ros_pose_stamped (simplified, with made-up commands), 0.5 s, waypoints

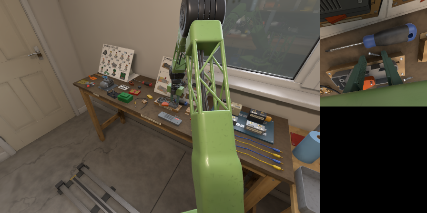R 845 -108 21, 0 0 -100, -70 -72 0, 36. Head -12 38. Camera 25 177 652, 77 -16 -61, -21 -98 0
pose: {position: {x: 0.8452, y: -0.1080, z: 0.0206}, orientation: {x: 0.926, y: -0.377, z: 0.001, w: 0.000}}
gripper: {position: 0.0364}
head: {pan: -0.209, tilt: 0.662}

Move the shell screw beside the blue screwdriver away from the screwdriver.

pose: {position: {x: 0.8450, y: -0.1080, z: 0.0019}, orientation: {x: 0.926, y: -0.377, z: 0.001, w: 0.000}}
head: {pan: -0.211, tilt: 0.661}
